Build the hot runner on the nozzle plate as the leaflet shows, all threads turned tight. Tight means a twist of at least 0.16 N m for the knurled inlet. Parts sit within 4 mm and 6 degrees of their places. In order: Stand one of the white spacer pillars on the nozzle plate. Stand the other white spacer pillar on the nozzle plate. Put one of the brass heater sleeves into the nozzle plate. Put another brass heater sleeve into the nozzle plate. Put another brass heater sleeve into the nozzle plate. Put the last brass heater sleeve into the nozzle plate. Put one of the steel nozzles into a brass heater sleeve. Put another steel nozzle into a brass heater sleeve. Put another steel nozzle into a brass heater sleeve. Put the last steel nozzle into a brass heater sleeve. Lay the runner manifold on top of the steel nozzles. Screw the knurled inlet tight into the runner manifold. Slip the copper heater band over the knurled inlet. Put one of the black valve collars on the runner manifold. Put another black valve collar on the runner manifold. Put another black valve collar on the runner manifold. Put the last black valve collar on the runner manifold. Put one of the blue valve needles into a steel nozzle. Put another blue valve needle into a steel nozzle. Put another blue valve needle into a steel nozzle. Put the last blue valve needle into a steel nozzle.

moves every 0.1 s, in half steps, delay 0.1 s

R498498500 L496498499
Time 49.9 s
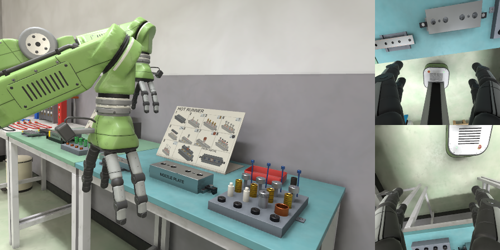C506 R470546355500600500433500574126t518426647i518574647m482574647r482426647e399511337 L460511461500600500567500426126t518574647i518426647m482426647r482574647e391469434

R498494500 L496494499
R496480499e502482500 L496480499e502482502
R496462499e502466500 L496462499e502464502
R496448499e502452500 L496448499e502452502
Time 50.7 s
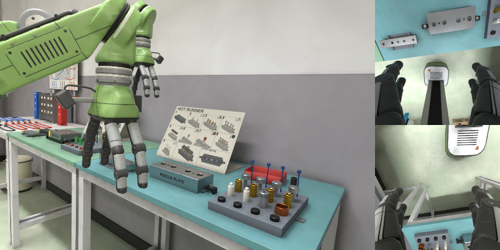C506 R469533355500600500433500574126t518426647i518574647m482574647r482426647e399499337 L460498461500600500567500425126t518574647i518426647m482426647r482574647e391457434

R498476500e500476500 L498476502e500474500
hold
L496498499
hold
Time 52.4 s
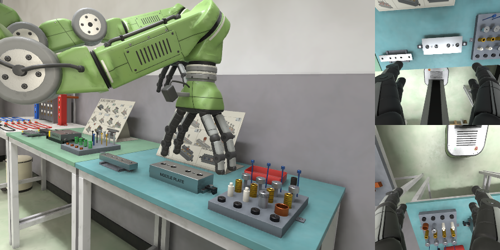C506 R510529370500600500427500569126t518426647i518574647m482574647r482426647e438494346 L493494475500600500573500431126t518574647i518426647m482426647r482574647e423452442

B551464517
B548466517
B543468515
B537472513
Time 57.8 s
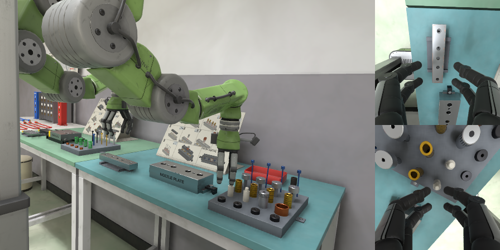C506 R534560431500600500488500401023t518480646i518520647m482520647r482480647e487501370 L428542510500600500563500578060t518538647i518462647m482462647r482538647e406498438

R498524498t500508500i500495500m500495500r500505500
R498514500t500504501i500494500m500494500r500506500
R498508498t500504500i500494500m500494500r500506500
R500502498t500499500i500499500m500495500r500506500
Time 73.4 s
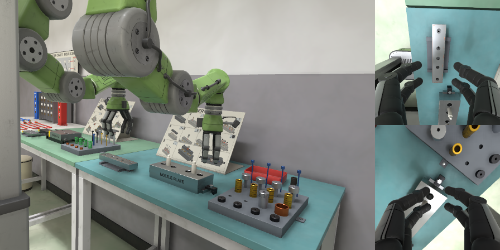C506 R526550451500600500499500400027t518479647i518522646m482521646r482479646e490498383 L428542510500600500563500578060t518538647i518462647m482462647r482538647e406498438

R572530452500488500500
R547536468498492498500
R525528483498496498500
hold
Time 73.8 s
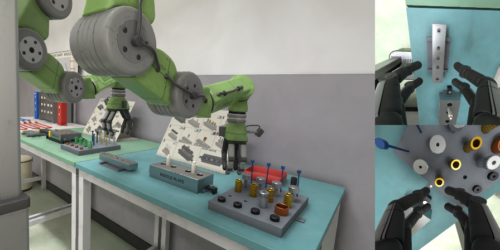C506 R541556441499600500508500400027t518479647i518522646m482521646r482478646e494499380 L428541510500600500563500578060t518538647i518462647m482462647r482538647e406498438

hold
hold
R498504498
R500512498
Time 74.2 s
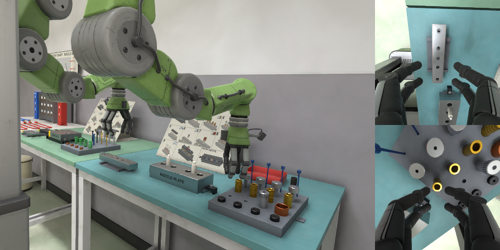C506 R542558440500600500509500400027t518479647i518522646m482521646r482478646e495499380 L428542510500600500563500578060t518538647i518462647m482462647r482538647e406498438

R500520498
R498524498t500503500i500498500m500498500r500502500
R498522498t500505500i500492500m500492500r500508500
R498514500t500505500i500490500m500490500r500510500
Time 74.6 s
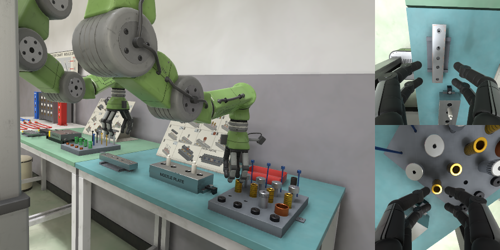C506 R543562440500600499509499400026t518479647i518521646m482521646r482479646e494501380 L428542510500600500563500578060t518538647i518462647m482462647r482538647e406498438

R498508498t500505500i500495500m500496500r500505500
R498502498t500501500i500499500m500499500
Rt500508497i500488495m500491496r500509496
Rt500516493i500477490m500480491r500520491
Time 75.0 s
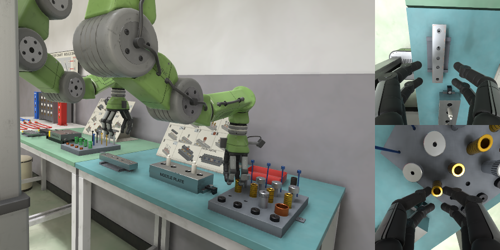C506 R542564440500600500509500400018t518483647i518517647m482514646r482486646e494502380 L428541510500600500563500578060t518538647i518462647m482462647r482538647e406498438

Rt500521490i500470484m500474486r500525486
Ri500471485m500481490r500519490
Rt500521491i500470485m500481490r500519490
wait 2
R500482498
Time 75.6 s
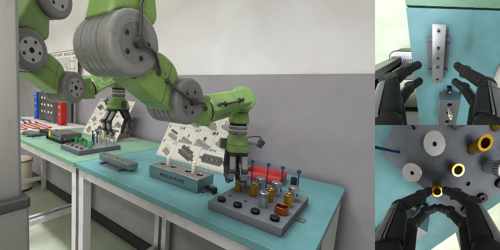C506 R542564440500600500509500400015t518484646i518515646m482505643r482495643e494502380 L428542510500600500563500578060t518538647i518462647m482462647r482538647e406498438

R498460500
R487432508502504500500
R469412520500508500500
R442404536500516500500
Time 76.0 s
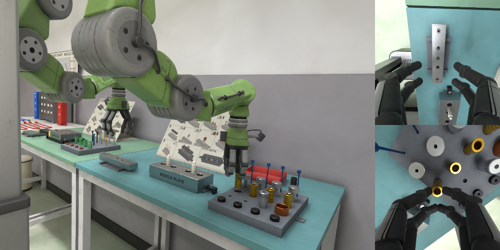C506 R541556441500600500508500400015t518484647i518515646m482505643r482495643e494499380 L428542510500600500563500578060t518538647i518462647m482462647r482538647e406498438

R420410553500524500500
R408434562500526500500
R404462565500528502500
R404484565500528502500
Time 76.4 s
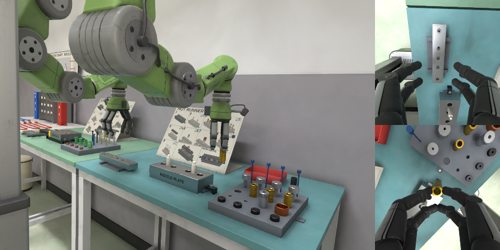C506 R527539451501600501493501400015t518484647i518515646m482505643r482495643e491493384 L428541510500600500563500578060t518538647i518462647m482462647r482538647e406498438

R408496564500526502500
R417510555500524500500
R431526545502520500500
R458554526502512500500
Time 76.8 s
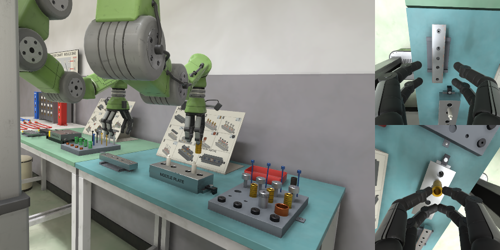C506 R507538465501600499473500404015t518484647i518515646m482505643r482495643e487493393 L428542510500600500563500578060t518538647i518462647m482462647r482538647e406498438

R480574509502506502500
R496570499
R502550498502500500500
R503524496
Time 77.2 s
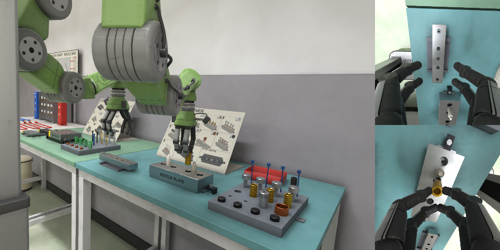C506 R501551469500600499467499405015t518484647i518515646m482505643r482495643e485500394 L428542510500600500563500578060t518538647i518462647m482462647r482538647e406498438

R501506496
hold
hold
hold
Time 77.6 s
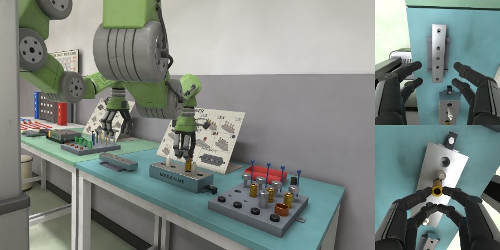C506 R501554469500600500468500405015t518484647i518515646m482505643r482495643e485501394 L428542510500600500563500578060t518538647i518462647m482462647r482538647e406498438

R501500496
R500504498
R500506498502500500500
R498508498
R499508496
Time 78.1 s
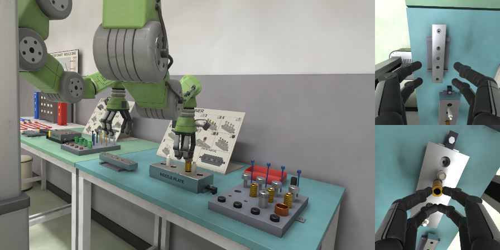C506 R501555469500600500468500405015t518484647i518515646m482505643r482495643e485502394 L428542510500600500563500578060t518538647i518462647m482462647r482538647e406498438

R500508498
R500510498
R500510498
R500508498
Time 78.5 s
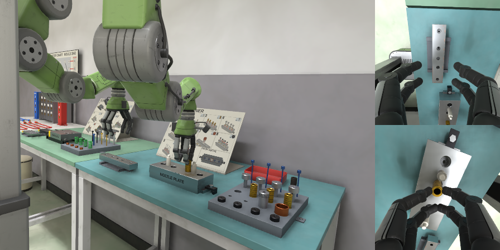C506 R501558469500600501468501405015t518484647i518515646m482505643r482495643e485503393 L428542510500600500563500578060t518538647i518462647m482462647r482538647e406498438

R500508498
R501508496
R501508496
R500510498
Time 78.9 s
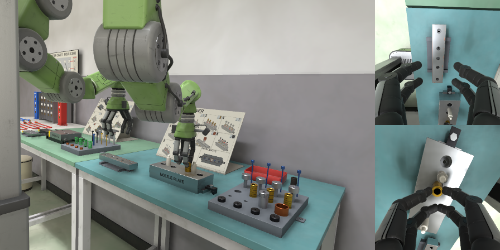C506 R501560469500600501468501405015t518484647i518515646m482505643r482495643e485504393 L428542510500600500563500578060t518538647i518462647m482462647r482538647e406498438

R498510498
R498508498
R500508498
R500508498
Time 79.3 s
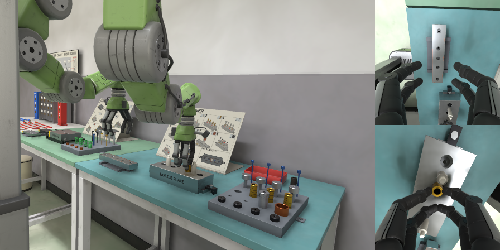C506 R501562469500600501468501405015t518484647i518515646m482505643r482495643e485504393 L428542510500600500563500578060t518538647i518462647m482462647r482538647e406498438

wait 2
Rt500516493i500477490m500486492r500514492
Rt500506498i500492498m500495498r500505498
Rt500499500i500501500m500501500r500499500
Rt500499500m500501500r500499500
Rt500498500i500501500m500501500r500499500
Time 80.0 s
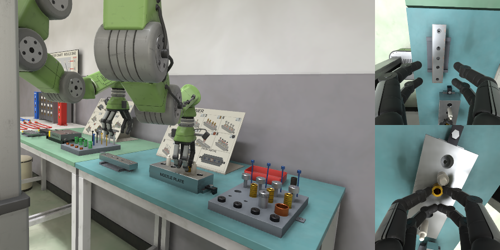C506 R501563469500600501468501405018t518483647i518517647m482507644r482493644e485505393 L428542510500600500563500578060t518538647i518462647m482462647r482538647e406498438

Rt500498500i500502500m500502500r500498500
Rt500495500i500505500m500507501r500493501
R500488498m500510502r500490502
R500470498t500499500i500502500m500510502r500490502
R501452496m500507502r500492502
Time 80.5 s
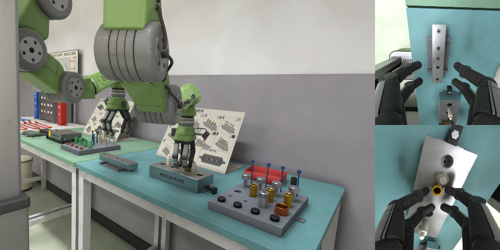C506 R501562469500600501468501405028t518478647i518522647m482515645r482485645e485505393 L428542510500600500563500578060t518538647i518462647m482462647r482538647e406498438

R501436496m500505501
R507444493500498500500
R518468484498496500500
R539490469498492500500r500499500
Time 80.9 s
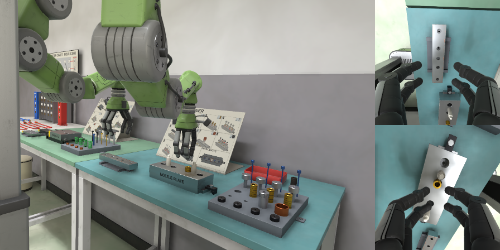C506 R502551468500600501469501405027t518479647i518522647m482521646r482480646e485501393 L428542510500600500563500578060t518538647i518462647m482462647r482538647e406498438

R561496454500486500500
R577498442500482500500
R586500435498480500500
R588500432498478500500
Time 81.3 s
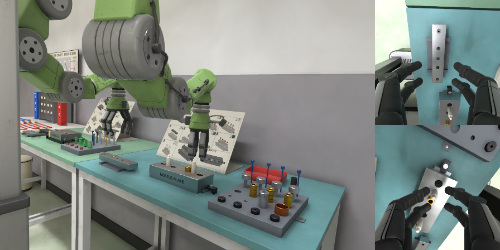C506 R516550458500600501479501402027t518479647i518522647m482521646r482479647e488501388 L428542510500600500563500578060t518538647i518462647m482462647r482538647e406498438

R588502434500478500500
R588508436500480498500
R590518434498480498500
R586524435498480498500
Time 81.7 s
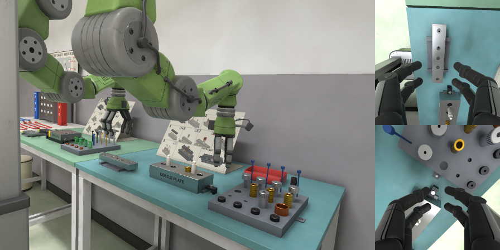C506 R535551445500600501494501400027t518479647i518522647m482521646r482479647e492500381 L428541510500600500563500578060t518538647i518462647m482462647r482538647e406498438

R579528439498480500500
R566524451498484498500
R543516468500490498500
R521508481500494498500
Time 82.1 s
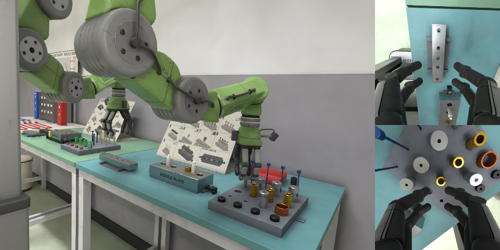C506 R551557433500600500507500400027t518479647i518522647m482521646r482479647e497501378 L428541510500600500563500578060t518538647i518462647m482462647r482538647e406498438

hold
R500498498
hold
hold
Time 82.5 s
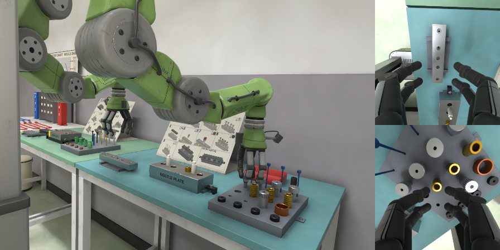C506 R553558432500600500509500400027t518479647i518522647m482521646r482479647e498501378 L428541510500600500563500578060t518538647i518462647m482462647r482538647e406498438

R498502500
R498508500
R498516498
R500524498t500502500i500499500
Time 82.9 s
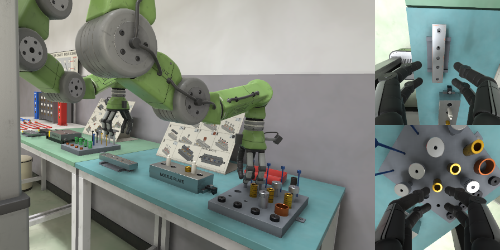C506 R553559432500600500509500400027t518479647i518522647m482521646r482479647e497502378 L428541510500600500563500578060t518538647i518462647m482462647r482538647e406498438

R500524498t500506500i500495500m500495500r500505500
R498518500i500495500m500490500
R498510498t500506500i500494500m500496500r500505500
Rt500500499i500499500m500495500r500505500
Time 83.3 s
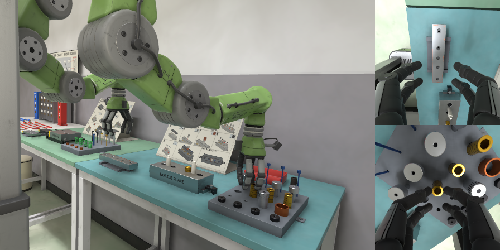C506 R553564432500600500509500400019t518483647i518518647m482515647r482483647e497503378 L428542510500600500563500578060t518538647i518462647m482462647r482538647e406498438

Rm500497500r500505500
Rt500507498i500492497m500494498r500505498
Rt500516495i500481492m500485493r500515493
Rt500522491i500471486m500476487r500523487
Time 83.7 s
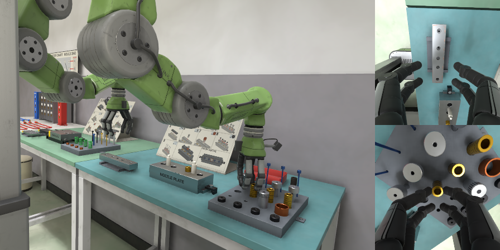C506 R553564432500600500509500400017t518484647i518518647m482510645r482489645e497503378 L428542510500600500563500578060t518538647i518462647m482462647r482538647e406498438

Rt500522489i500469484m500479488r500521488
R498500498
Rt500521490m500482490r500518490
Ri500468484
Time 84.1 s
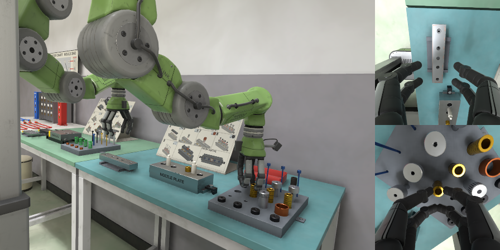C506 R553564432500600500509500400015t518486646i518517647m482504643r482494643e497503378 L428542510500600500563500578060t518538647i518462647m482462647r482538647e406498438

hold
R500488498
R500472498
R491444505500504500500
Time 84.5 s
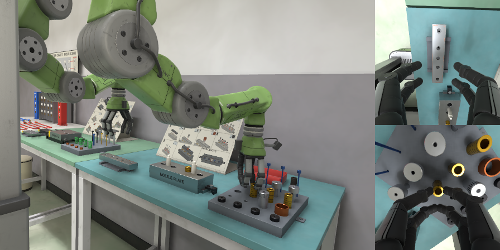C506 R553562432500600500509500400015t518486646i518517647m482504643r482494643e497503378 L428542510500600500563500578060t518538647i518462647m482462647r482538647e406498438

R476418515500508500500
R453412534500512500500
R430422555500520500500
R414446567500524502500
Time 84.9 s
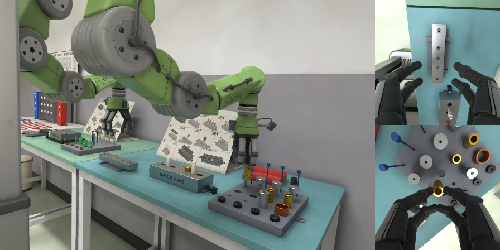C506 R546547437501600500502500400015t518486646i518517647m482504643r482494643e496499379 L428541510500600500563500578060t518538647i518462647m482462647r482538647e406498438

R407472570500526502500
R407492572500528502500
R407498572500528500500
R407498570502526500500
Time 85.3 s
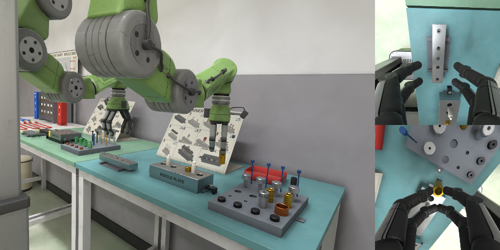C506 R527542452500600500482500402015t518486646i518517647m482504643r482494643e492497385 L428542510500600500563500578060t518538647i518462647m482462647r482538647e406498438

R408498568502526500500
R408498568502528502500
R407498570502528502500
R407498570502526500500
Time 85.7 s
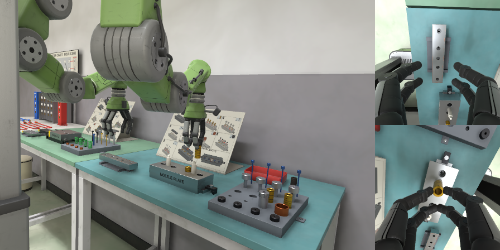C506 R507542468500600499463500407015t518486646i518517647m482504643r482494643e488497394 L428541510500600500563500578060t518538647i518462647m482462647r482538647e406498438

R409498570502526500500
R412498568502526502500
R412496566502526502500
R426498554502522500500
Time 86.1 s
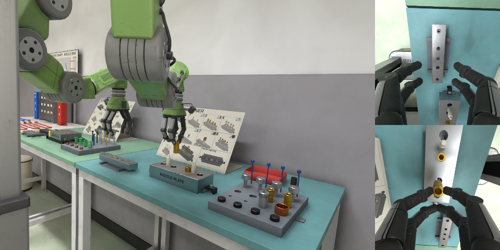C506 R487542483500600499445499416015t518486646i518517647m482504643r482494643e482496406 L428542510500600500563500578060t518538647i518462647m482462647r482538647e406498438

R451500535502516500500
R475520519
R493546505
R500556498
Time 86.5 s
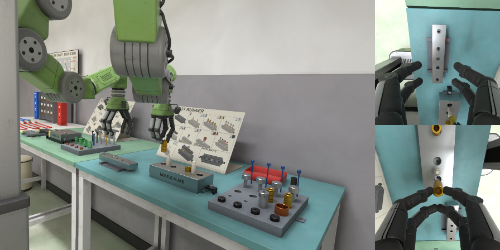C506 R477545490500600499438499422015t518486646i518517647m482504643r482494643e477493414 L428542510500600500563500578060t518538647i518462647m482462647r482538647e406498438

R503550496502502500500
R503532496
hold
hold
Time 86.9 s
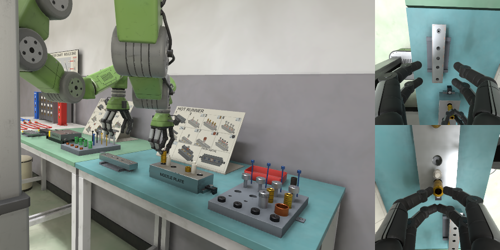C506 R478555490500600499437500422015t518486646i518517647m482504643r482494643e477497413 L428542510500600500563500578060t518538647i518462647m482462647r482538647e406498438

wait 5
R501498496
hold
hold
hold
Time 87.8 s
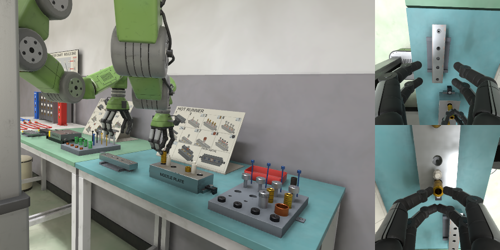C506 R478554490500600500437500422015t518486646i518517647m482504643r482494643e477497413 L428542510500600500563500578060t518538647i518462647m482462647r482538647e406498438

R503502496
R503506496
R500508498
R500508498
R500508498
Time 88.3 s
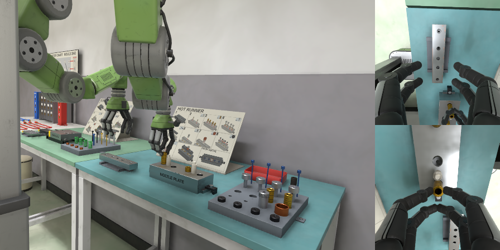C506 R478556490500600500437500422015t518486646i518517647m482504643r482494643e477498413 L428542510500600500563500578060t518538647i518462647m482462647r482538647e406498438

R501508496
R501508496
R501510496
R500508498
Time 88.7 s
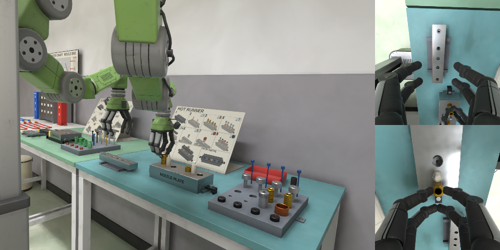C506 R478558490500600500437500422015t518486646i518517647m482504643r482494643e477498413 L428542510500600500563500578060t518538647i518462647m482462647r482538647e406498438

R500508498
R500508498
R501510496
R501508496
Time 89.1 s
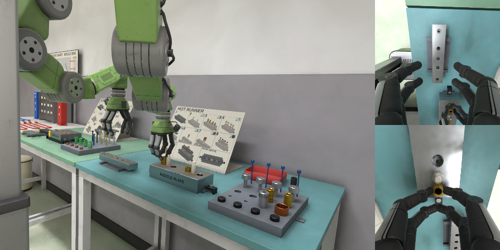C506 R478561490500600500437500422015t518486646i518517647m482504643r482494643e477499413 L428542510500600500563500578060t518538647i518462647m482462647r482538647e406498438

R499508496
R500508498
R500508498
hold
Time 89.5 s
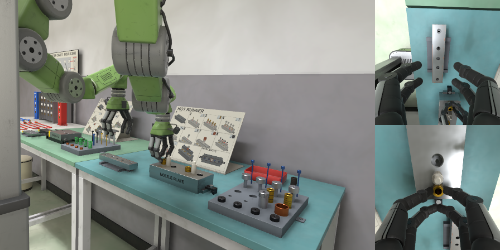C506 R478563490500600500437500422015t518486646i518517647m482504643r482494643e477499413 L428542510500600500563500578060t518538647i518462647m482462647r482538647e406498438

hold
Rt500515494i500477490m500487493r500513494
R501498496t500504498i500493498m500496498r500504498
Rt500499500i500501500m500501500r500499500
Rt500499500i500501500m500501500r500499500
Rt500499500i500502500m500501500r500499500
Rt500498500i500502500m500502500r500498500
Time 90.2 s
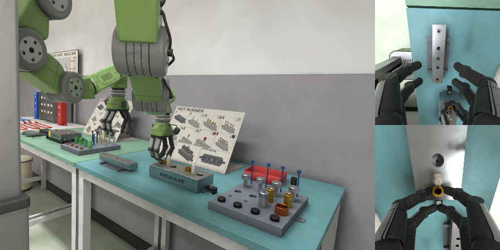C506 R478563490500600500437500422020t518484647i518519647m482507643r482492643e477499413 L428542510500600500563500578060t518538647i518462647m482462647r482538647e406498438

Rt500495500i500505500m500509501r500493501
R500490498m500511502r500491502
R500474498i500501500m500511503r500491503
R501454496i500498500m500507502r500493502
R499436496m500504501
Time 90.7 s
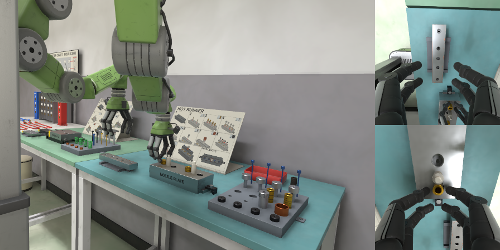C506 R478561490500600500437500422029t518479647i518524647m482517645r482484645e477499413 L428542510500600500563500578060t518538647i518462647m482462647r482538647e406498438

R507440491498508500500
R521466481498522500500m500502501r500498501
R544488464500546500500
R571496443500574500500r500499500
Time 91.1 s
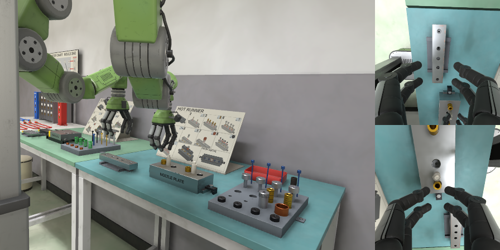C506 R480550489500600500431500427027t518479647i518521647m482521646r482479646e478497412 L428542510500600500563500578060t518538647i518462647m482462647r482538647e406498438

R591498428500594500500
R598498421500602500500
R598500421498606500500
R598500421498608500500
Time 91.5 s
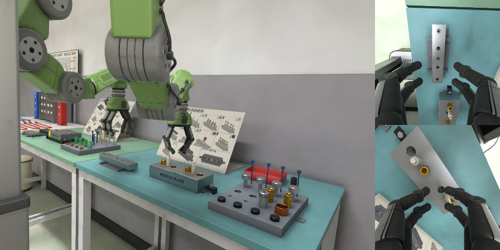C506 R497550475500600500402500482027t518479647i518521647m482522647r482479646e484504400 L428542510500600500563500578060t518538647i518462647m482462647r482538647e406498438

R598500423498608500500
R598500421498606500500
R600500419498606500500
R600500421498606498500
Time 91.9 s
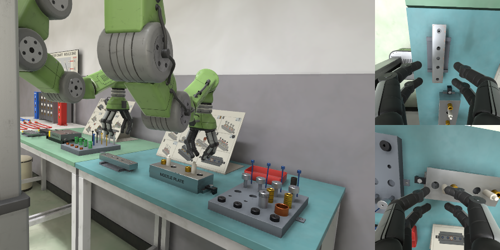C506 R518550459499600500418499557027t518479647i518521647m482522647r482479646e490509390 L428542510500600500563500578060t518538647i518462647m482462647r482538647e406498438

R600500421498608498500
R598500421498608498500
R598500421500606500500
R598502421500606500500
